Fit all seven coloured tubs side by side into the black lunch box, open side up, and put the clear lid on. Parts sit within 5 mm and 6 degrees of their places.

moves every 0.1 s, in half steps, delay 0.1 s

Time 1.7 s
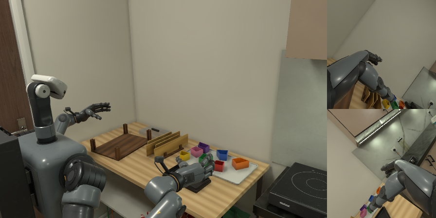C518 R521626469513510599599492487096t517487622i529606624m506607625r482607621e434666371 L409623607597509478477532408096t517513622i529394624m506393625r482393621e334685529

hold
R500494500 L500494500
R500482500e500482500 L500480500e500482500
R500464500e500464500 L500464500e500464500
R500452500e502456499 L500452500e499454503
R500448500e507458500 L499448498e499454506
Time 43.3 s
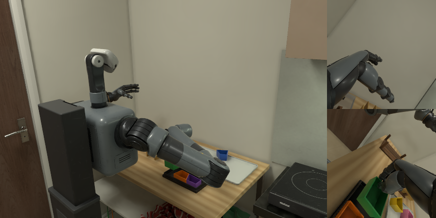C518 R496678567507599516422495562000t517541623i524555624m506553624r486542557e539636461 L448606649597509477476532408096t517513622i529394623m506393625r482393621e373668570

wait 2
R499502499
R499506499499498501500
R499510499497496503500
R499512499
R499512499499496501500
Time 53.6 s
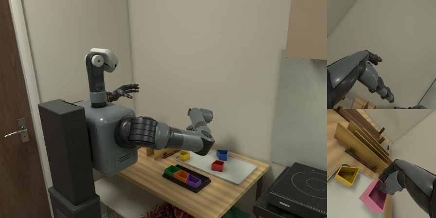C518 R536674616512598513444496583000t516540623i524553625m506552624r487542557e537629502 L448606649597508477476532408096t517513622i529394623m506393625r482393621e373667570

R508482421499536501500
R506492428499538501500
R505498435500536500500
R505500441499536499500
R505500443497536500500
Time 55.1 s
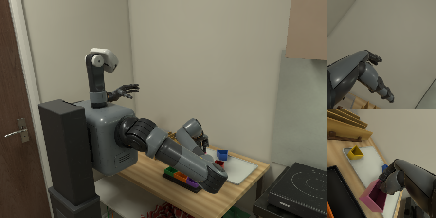C518 R541671564516599497542496590000t516540623i524553625m506552624r487542557e536639454 L448606649597509477476532408096t517513622i529394623m506393625r482393621e373667570

R506516425499532499500
R506526433499526499500
R504530459499518499500
R501528484499512501500
R499518499499506501500m500484491r500501499
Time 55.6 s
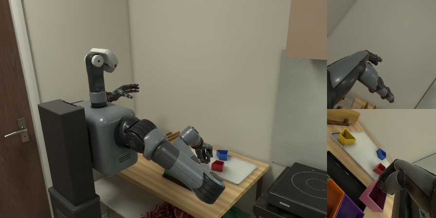C518 R542677551515599494561496579000t516540623i524553625m506552624r487542557e531640444 L448606648597509477476532408096t517513622i529394624m506393625r482393621e373667570

hold
hold
hold
hold
R501500501
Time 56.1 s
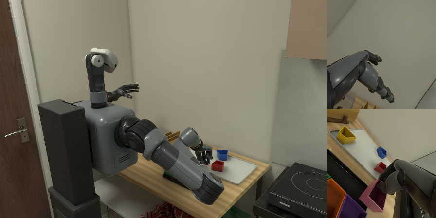C518 R542678551515599493562496579000t516540623i524553625m506552624r486543556e531641445 L448606648597509477476532408096t517513622i529394623m506393625r482393621e373667570

hold
R500500500
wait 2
R500502500
R500506500503500500500
R497510500504502499500
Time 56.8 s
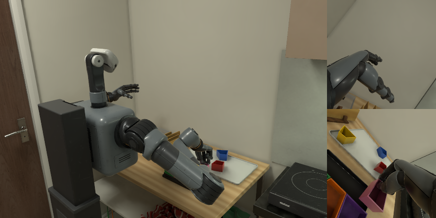C518 R542678551515599493562496579000t516540623i524553625m506552624r486543556e531641445 L448606649597509477476532408096t517513622i529394623m506393625r482393621e373667570

R497512500504502499500
R497512500503500500500
R499512499501500501500
R499512499
R499512499
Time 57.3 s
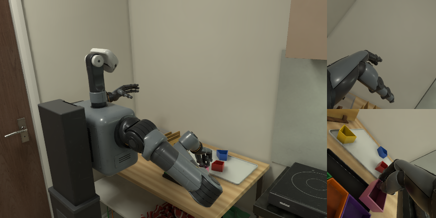C518 R542681551515599496562494578000t516540623i524553625m506552624r486543556e529642443 L448606649597509477476532408096t517513622i529394623m506393625r482393621e373667570

R499510499
R499510499
R499512499
R497512497
R497510497
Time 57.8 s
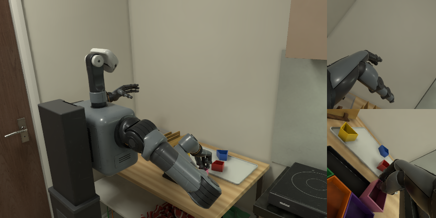C518 R541685551515599496562494578000t516540623i524553625m506552624r486543556e528643443 L448606649597509477476532408096t517513622i529394623m506393625r482393621e373667570

R499510499e501498499
R500512500
R500512500
R501510499
R501510499
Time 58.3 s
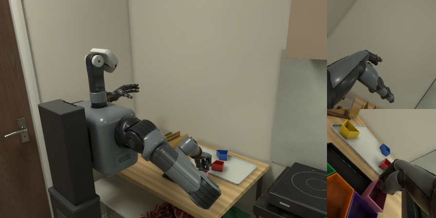C518 R541688550515599496562494578000t516540623i524553625m506552624r486543556e528643442 L448606649597509477476532408096t517513622i529394623m506393625r482393621e373668570

R503510500
R503512500
R501510499
R501510499
R501510499t507533482i498478489
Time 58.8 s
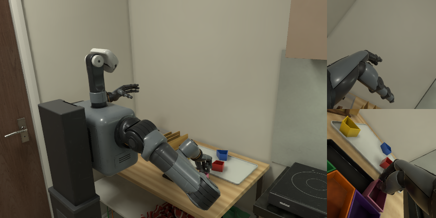C518 R542691550515599496562494578000t516540623i524553625m506552624r486543556e527644442 L448606649597509477476532408096t517513622i529394623m506393625r482393621e373668570

R500508500
R499506499
R499506499
R500500500500500500500
hold
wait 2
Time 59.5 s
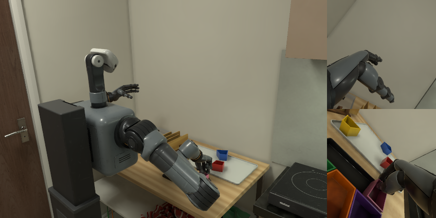C518 R542691550515599496562493578000t517540623i524553625m506552624r486543556e527644442 L448606649597509477476532408096t517513622i529394623m506393625r482393621e373668570

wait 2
Rt505530485i498480491m500486493
Rt502515495i499491497m500493497
Rt500499500i500501500m500500499
Rm500501500
Rt500499500i500502500m500502500
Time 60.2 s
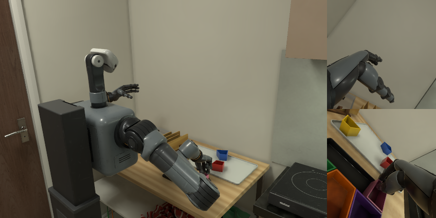C518 R542691550515599496562493578000t516538624i524554625m506553624r486543556e527644442 L448606648597509477476532408096t517513622i529394623m506393625r482393621e373668570

Ri500502500m500502500
Rt500497499i500504499m500504499
Rt500492499i501512500m500508500r500498504
Rt500493500i501510500r500497506
Rt500496501i500505500r500498507
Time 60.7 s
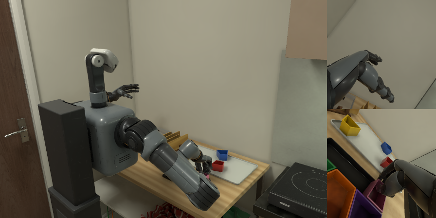C518 R542692550515599496562493578012t516532623i525562625m506560624r487542558e527644442 L448606649597509477476532408096t517513622i529394623m506393625r482393621e373668570

Ri500499499m500502500r500499506
Ri500498500r500500504
R499498499r500500503
hold
hold
